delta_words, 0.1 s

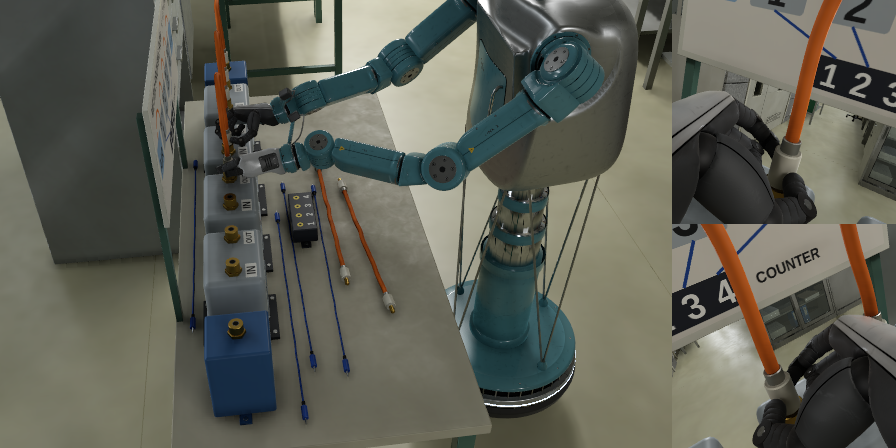R -266 981 1508, -55 46 -69, -79 -4 61, 9, tips 20 31 106, 17 65 110, 7 45 63. L -255 983 1411, -77 46 44, 58 23 78, 8, tips 21 -32 106, 18 -66 108, 6 -45 63. Base. Camera 1204, 0 63 78, 100 1 0

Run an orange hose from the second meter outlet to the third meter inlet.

R right 22 up 8 away 13 tipaway 0 open 7t499492500i500507498m500499503 L right 25 up 9 near 7 tipaway 0 open 7t498509501i499494499m500501503 B500500500
